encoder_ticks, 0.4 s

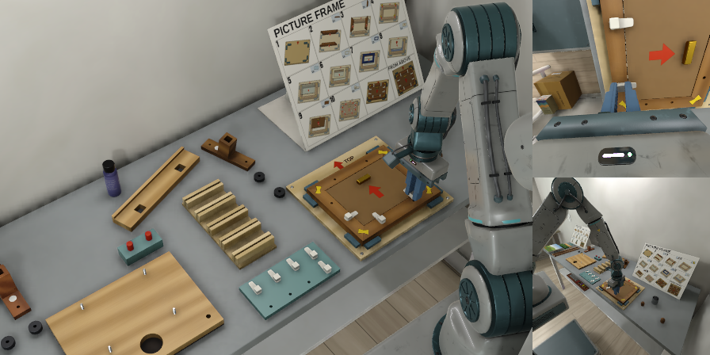R joints 25 39 -7 118 10 24 49, 437 -223 63, -1 0 -100, 100 2 -1, 11. Torso joints 516. Base. Camera -223 643 1224, 55 -40 -73, -58 -81 0
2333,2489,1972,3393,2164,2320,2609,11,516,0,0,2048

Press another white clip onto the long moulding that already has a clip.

2338,2493,1972,3387,2162,2320,2606,0,516,0,0,2048
